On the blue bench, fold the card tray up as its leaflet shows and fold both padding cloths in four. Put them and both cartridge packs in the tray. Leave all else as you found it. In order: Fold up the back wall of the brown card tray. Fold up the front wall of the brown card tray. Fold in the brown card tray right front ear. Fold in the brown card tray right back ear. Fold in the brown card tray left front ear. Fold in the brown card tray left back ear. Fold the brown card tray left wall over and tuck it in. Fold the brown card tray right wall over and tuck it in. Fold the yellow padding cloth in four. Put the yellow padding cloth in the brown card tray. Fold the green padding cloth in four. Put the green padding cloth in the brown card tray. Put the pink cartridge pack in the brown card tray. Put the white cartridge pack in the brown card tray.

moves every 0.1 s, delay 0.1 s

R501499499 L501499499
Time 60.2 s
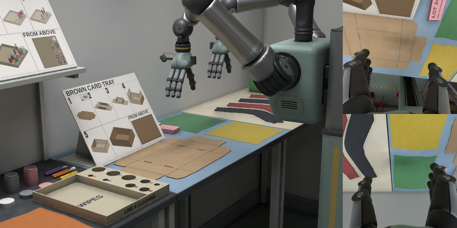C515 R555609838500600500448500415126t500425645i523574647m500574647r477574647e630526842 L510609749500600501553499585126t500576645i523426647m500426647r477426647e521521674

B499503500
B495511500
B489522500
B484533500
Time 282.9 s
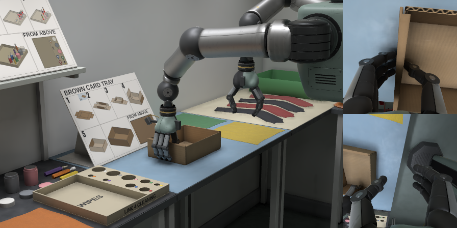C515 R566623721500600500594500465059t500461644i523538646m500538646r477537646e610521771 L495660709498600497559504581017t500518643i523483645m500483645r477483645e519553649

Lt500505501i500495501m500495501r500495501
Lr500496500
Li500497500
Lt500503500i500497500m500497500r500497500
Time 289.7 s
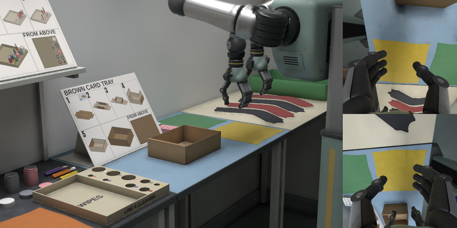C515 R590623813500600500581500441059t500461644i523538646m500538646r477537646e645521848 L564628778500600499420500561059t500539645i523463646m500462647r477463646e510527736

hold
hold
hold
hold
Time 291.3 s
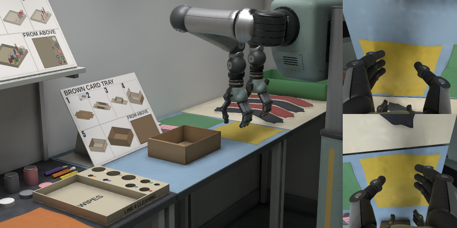C515 R590649813500600500580500440066t500458644i523541646m500541646r477541646e640537851 L564651779500600499421500561066t500543645i523459646m500459647r477459646e511542743

R501524500e495518499 L501520500
R500512500e498510500 L500511499
R500506498e498506500 L501506499
R500506498e497504499 L501506499
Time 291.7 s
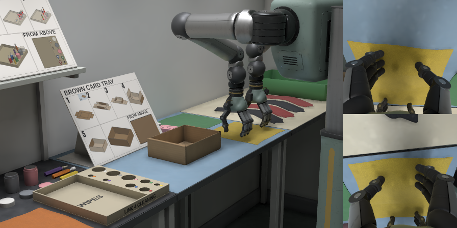C515 R590659813500600500579500439069t500456644i523542646m500543646r477542646e638545850 L564658780500600500420500561069t500544645i523457646m500457646r477458646e513548745

R501508499 L500507498
R500506500 L500506499
L500504499
hold
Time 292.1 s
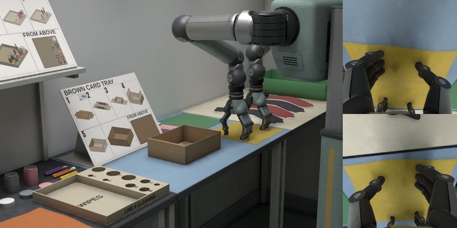C515 R590662813500600500579499439069t500456644i523543646m500543646r477543646e637547850 L565662780500600500421500561069t500544645i523457646m500458646r477458646e513550745

hold
R500501499r500500501 L500500499500500500500
R500501499500500500500i500501501 L500501500500500499500
R500501499499500499500m500500501 L500502500500500499500
L500502499499500499500r500499501
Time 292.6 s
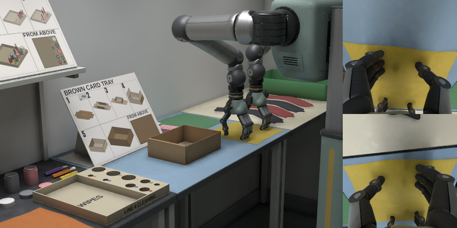C515 R590662813501600500580499439069t500456644i523543646m500543646r477542646e637547850 L564662780501600499421501561069t500544645i523457646m500457646r477458646e513551745

R500502499500500499500r500501500 L500503499
L501503499499500498500t500501501
Rt500499501
R501502499499500500500r500501500
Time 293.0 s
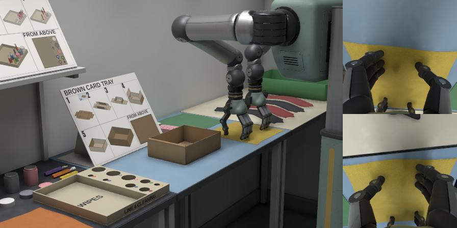C515 R590662813502600499580497440069t500456644i523543647m500543647r477543647e636547850 L564662780502600499420502561069t500544644i523457646m500457646r477457647e512551744

L500504499
hold
hold
L500502499r500501499
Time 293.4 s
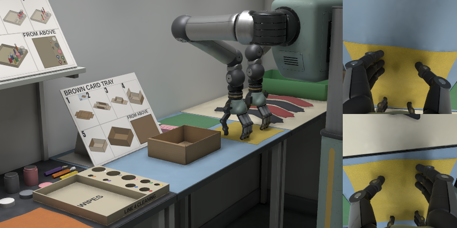C515 R590662813502600498580498439069t500456645i523543647m500543647r477543647e637547850 L564662780502600499420502561069t500544645i523457646m500457646r477457647e512551744

R501501499500500500500t500501500i500499500m500499500r500498500 L500501499499500500500t500499500i500502500m500501500
Rt500503500 Lt500497500
Rt500508500i500496500m500496500r500496500 Lt500493500i500504500m500504500r500502500
Rt500514498i500493499m500493499r500494499 Lt500489499i500505500m500506500r500504500
Rt500515498i500492499m500492499r500492499 Lt500488499i500506500m500506500r500505500
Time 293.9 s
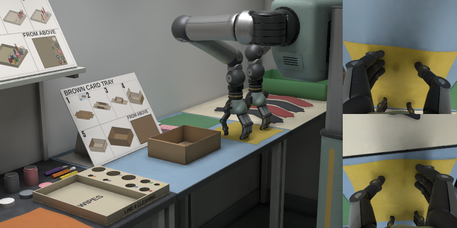C515 R590662813502600499580498440067t500457645i523542647m500542647r477542647e637547850 L564662780501600499420501560066t500543645i523459646m500458646r477458646e513551745

Rt500514498i500491499m500491499r500492499 Lt500488499i500507500m500507500r500506500
Rr500494500 Lt500493500r500505500
Rt500502500i500497500m500497500r500498500 Lt500498500i500502500m500502500r500503500
Rt500493502i500502501m500502501r500502501 Lt500505501i500498500m500499500r500499500
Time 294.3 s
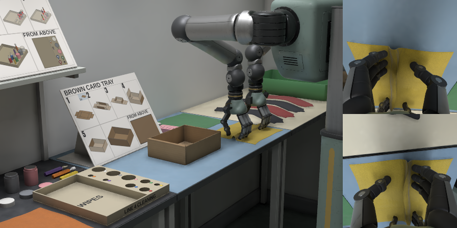C515 R590662813502600498580497440043t500472643i523533646m500533646r477533646e637547850 L564662780501600499420502560048t500531644i523465646m500465647r477464646e513551745

Rt500488502i500505501m500505501r500505501 Lt500508501i500496500m500497500
Rt500488502i500505501m500506501r500505501 Lt500509501m500497500
Rt500489501i500505500m500505500r500504500 Lt500509501
Rt500490500m500504500r500502500 Lt500508501
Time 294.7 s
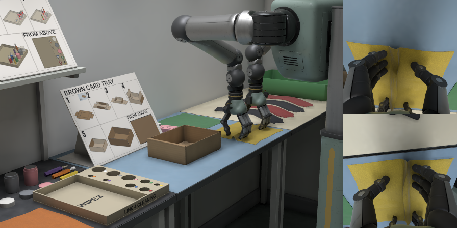C515 R590662813502600498580498440052t500466645i523536646m500536647r477536647e637547850 L564662780501600499420502560053t500535644i523463646m500464646r477463646e513551745

Rt500492500i500503500m500502500 Lt500507501m500499500
Rt500498500i500499500m500498500r500498500 Lt500502500i500502500m500501500r500501500
Rt500505500i500498500 Lt500496500
Rt500514499i500494500m500494500r500494500 Lt500491499i500504500m500504500r500504500
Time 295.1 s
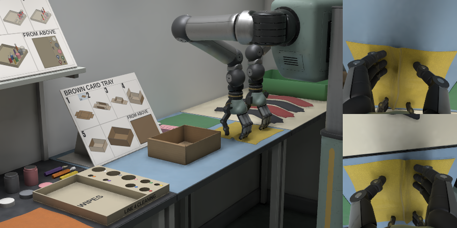C515 R590662813502600498580498440062t500459645i523539646m500539647r477538647e637547850 L564662780501600499420502561059t500540645i523462646m500463646r477463646e513551745

Rt500521496i500490499m500491499r500491499 Lt500486498i500506499m500506499r500506499
Rt500523494i500488498m500488498r500488498 Lt500484497i500507499m500508499r500508499
Rt500516497i500490499m500490499r500490499 Li500507499m500507499r500507499
Rt500507499 Lt500494499m500505500r500505500
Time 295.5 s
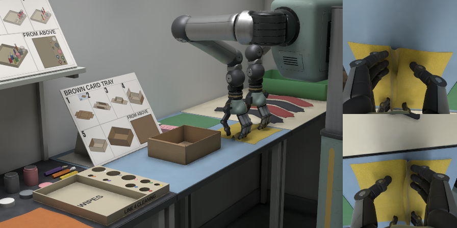C515 R590662813502600498580497440037t500476642i523530645m500530646r477530646e637547850 L564662780501600499420502560043t500529643i523468646m500468646r477468646e513551745

Rt500498502i500499501m500499501r500499501 Lt500500501i500501500m500501500r500501500
Rt500489503i500504501m500504501r500505501 Lt500507502i500498501m500498501r500497501
Rt500484504i500507501m500507501r500508501 Lt500510503i500496501m500495501r500495501
R500500499i500507501m500508501r500508501 L501500499t500510502i500496501
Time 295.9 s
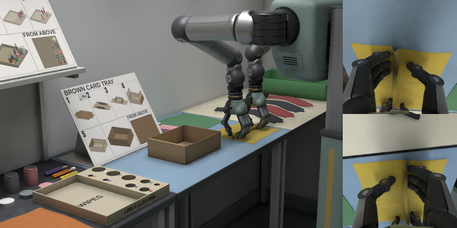C515 R590662813502600498580497440028t500480642i523526646m500526646r477525646e637547850 L564662780502600498420502560035t500525643i523471646m500472646r477472645e512551745

Rt500490502i500507501m500507501r500507501 Lt500509502m500496501r500496501
Rt500493501i500505501 Lt500509501
Rt500493501 Lt500508501m500499500r500499500
Rt500498500i500499500m500499500r500499500 Lt500503501i500501500m500502500r500502500
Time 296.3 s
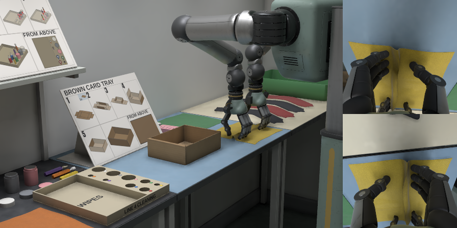C515 R590662813502600498580498440047t500468645i523533647m500533647r477533647e637547850 L565662780502600499420502560046t500532644i523468646m500468647r477467647e513551745

Rt500503500 Lt500497500
Rt500509498i500496499m500495499r500495499 Lt500491499i500504499m500504499r500504499
Rt500514497i500493499m500493499r500493499 Lt500487498i500506499m500506499r500506499
Rt500516496i500492499m500491499r500492499 Lt500485497i500507499m500507499r500507499
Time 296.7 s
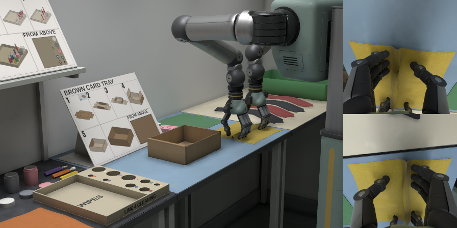C515 R590662813502600498580498440046t500469644i523532646m500532647r477532647e637547850 L564662780501600499420502560045t500532644i523469646m500469647r477469646e513551745

Rt500514497i500492499m500492499r500492499 Lt500487497i500507499m500507499r500507499
Rt500507499 Lt500494499i500505500r500505500
Rt500502501i500497500 L500500499t500498500
Rt500497502i500500501m500500501r500500501 Lt500503502i500500501m500500501r500500501
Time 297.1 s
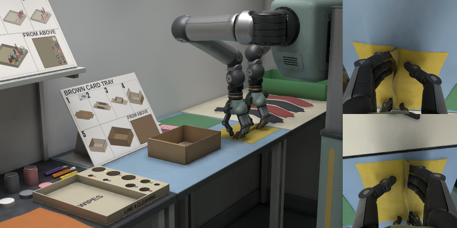C515 R590662813502600498580497439022t500484641i523524645m500523645r477523645e637547850 L565662780502600498420502560023t500518642i523476645m500477645r477476645e513551745

Rt500491503i500502501m500503501r500503501 Lt500508502i500497501m500497501r500497501
Rt500488503i500504501m500504501r500504501 Lt500510503i500496501m500496501r500496501
Ri500504501m500505501r500505501 Lt500509502i500496501m500496501r500495501
Rt500492501i500504501 Lt500508502i500496501m500496501
